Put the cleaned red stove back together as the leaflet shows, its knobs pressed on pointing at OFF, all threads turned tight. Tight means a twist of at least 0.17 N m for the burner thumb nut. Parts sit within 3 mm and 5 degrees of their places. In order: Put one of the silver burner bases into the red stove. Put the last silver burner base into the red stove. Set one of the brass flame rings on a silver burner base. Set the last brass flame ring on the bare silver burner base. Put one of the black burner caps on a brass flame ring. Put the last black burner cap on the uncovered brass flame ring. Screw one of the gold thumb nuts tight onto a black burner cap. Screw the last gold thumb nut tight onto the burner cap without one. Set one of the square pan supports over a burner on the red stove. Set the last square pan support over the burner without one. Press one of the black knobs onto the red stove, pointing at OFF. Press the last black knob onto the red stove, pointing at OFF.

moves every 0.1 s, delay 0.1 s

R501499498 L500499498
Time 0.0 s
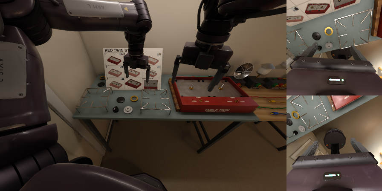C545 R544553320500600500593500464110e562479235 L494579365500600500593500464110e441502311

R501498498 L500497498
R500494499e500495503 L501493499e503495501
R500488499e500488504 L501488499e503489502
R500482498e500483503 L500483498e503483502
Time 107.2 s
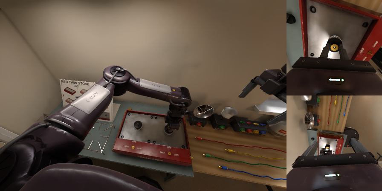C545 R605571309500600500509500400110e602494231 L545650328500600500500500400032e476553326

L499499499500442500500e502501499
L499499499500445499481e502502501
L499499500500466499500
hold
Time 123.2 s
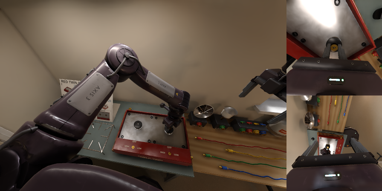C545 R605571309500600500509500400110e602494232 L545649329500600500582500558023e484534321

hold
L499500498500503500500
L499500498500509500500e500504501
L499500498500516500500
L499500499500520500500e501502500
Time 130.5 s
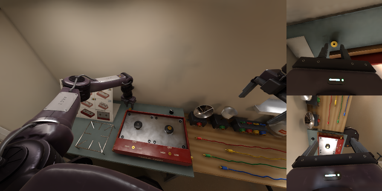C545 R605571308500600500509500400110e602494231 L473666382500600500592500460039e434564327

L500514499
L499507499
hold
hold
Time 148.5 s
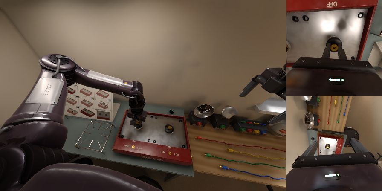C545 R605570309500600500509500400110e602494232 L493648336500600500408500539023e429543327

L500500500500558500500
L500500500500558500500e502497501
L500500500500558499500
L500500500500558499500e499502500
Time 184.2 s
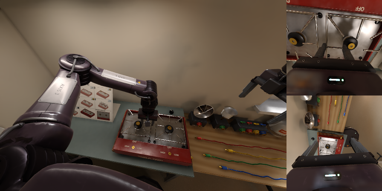C545 R605571309500600500509500400110e602494231 L509645334500600500401500515054e442544329

L498503499
L499503499
L499504499
L499505499
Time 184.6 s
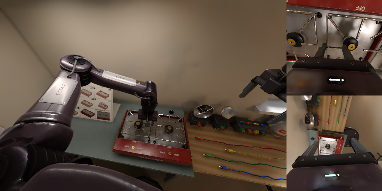C545 R605571309500600500509500400110e602494231 L509646333500600500401500515054e442545329

L500504499
hold
L499499499
hold
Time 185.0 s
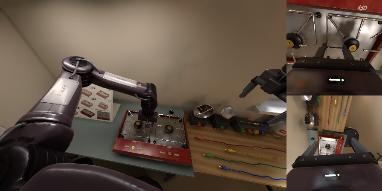C545 R605571309500600500509500400110e602494231 L509649333500600500401500515054e443546330

hold
hold
hold
L499499500
hold
hold
L499499499500500500511
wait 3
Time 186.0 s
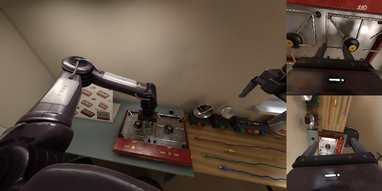C545 R605571309500600500509500400110e602494231 L509649334500600500401500515054e443546330

hold
hold
L499500499
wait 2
L499498499
L499490499
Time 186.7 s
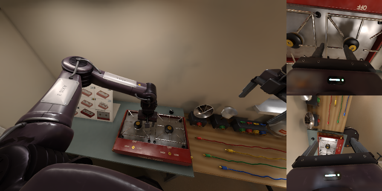C545 R605571309500600500509500400110e602494232 L509649334500600500401500515065e443546330

L497482499500499500460
L488479498500496500460
L476481496500492500460
L460489494500486500500
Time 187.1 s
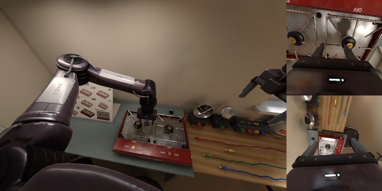C545 R605571309500600500509500400110e602494231 L508644333500600500401500513065e439543329

L448496493500480500469
L440499493500474500500e445502478
L438500492500471500500
L439500492500468500500
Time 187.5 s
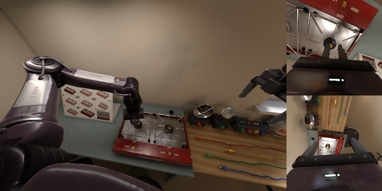C545 R605571309500600500509500400110e602494231 L489639331500600500401500488025e417543322

L439500491499464500500
L439499492499462500500
L439499492500460501500
L439500492500459501500
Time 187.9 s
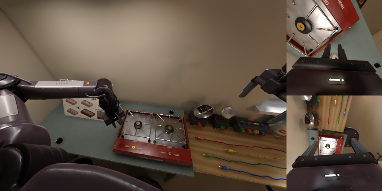C545 R605570309500600500509500400110e603494232 L459639328501600500425501434023e393548302

L439500492500458500500
L439500491500457500500e479512443
L439500491499457501500e485501449
Re499500503 L439500491499457501500e491489456
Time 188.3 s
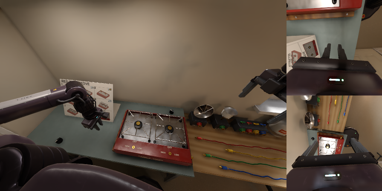C545 R605571309500600500509500400110e603494232 L432640324501600500480501402023e380556275

Re498500503 L439499492500458501500e495481461
L440499492500460501500e498476468
L440499492500461500500e501473477
L441502493500461500500e501481482
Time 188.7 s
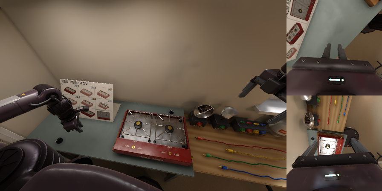C545 R605571309500600500509500400110e603494232 L408640321500600500536500407023e377548256

L443507493501462501500e501493487
L445516493500468501500e500501494
L447523493500475500500
L452528493500480500500
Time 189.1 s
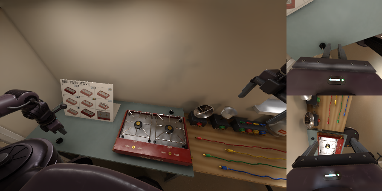C545 R605571309500600500509500400110e603495233 L382643318500600500582500442023e378544251

L459529493500484501500
L472523495500490501500
L486515497501495501500
L496507498
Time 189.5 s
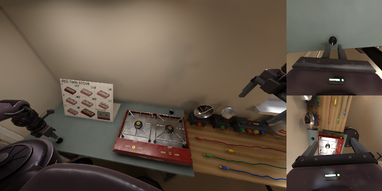C545 R606571309500600500509500400110e603494232 L361656316500600499595500469023e378546255

hold
L501499499
hold
hold
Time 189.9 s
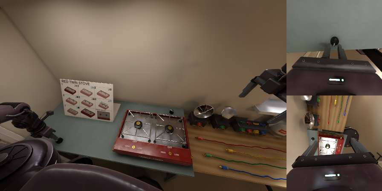C545 R606571309500600500509500400110e603494232 L359658315500600500596500471023e377546256

hold
L501499499
L502499499
hold
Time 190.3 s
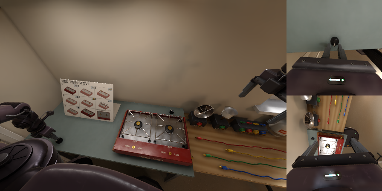C545 R606571309500600500509500400110e603494232 L360658315500600500596500471023e378546256

hold
hold
L500509498500506500500
L501519498500511500500
L501522499500508500500
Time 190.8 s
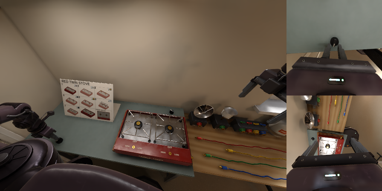C545 R606571309500600500509500400110e603494233 L360660315500600500594500467023e377546257

L500519499
L500511499
hold
hold
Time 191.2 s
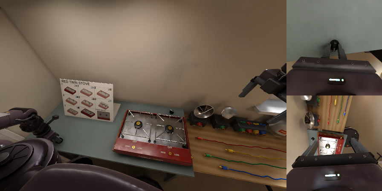C545 R606571309500600500509500400110e603494232 L360668315500600500592500461023e378548262

L501498498500500500477
hold
hold
hold
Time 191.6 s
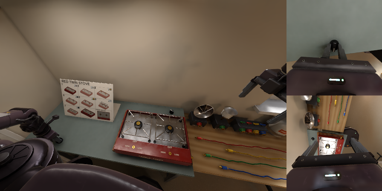C545 R606571309500600500509500400110e603494232 L360668315500600500592500461023e378548262

hold
L500499499
hold
hold
hold
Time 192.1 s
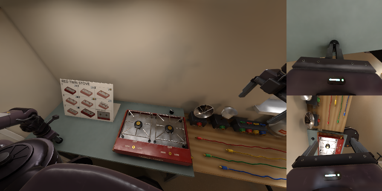C545 R606571309500600500509500400110e603494232 L360668315500600500592500461009e378548262

hold
L503490499500501500500e499500493
L507480498500503500500
L520469496500510500500
L533461494500517500500
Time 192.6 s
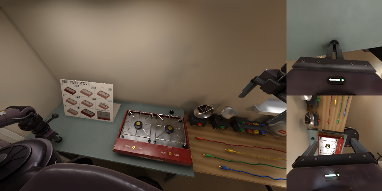C545 R606571309500600500509500400110e603494232 L362663315500600500590500457009e378548258

L543457495500524500500
L549460497500530500500e502490483
L555470502500537500500e501495495
L560480507500543499500e500499510
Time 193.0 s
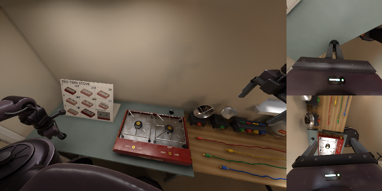C545 R606571309500600500509500400110e603495233 L381645314499600501566501425009e378542249

L562491509499545500500e498503522
L563497510500545500500e499507532
L564499508500545500500e500508538
L564499504500545500500e502513541
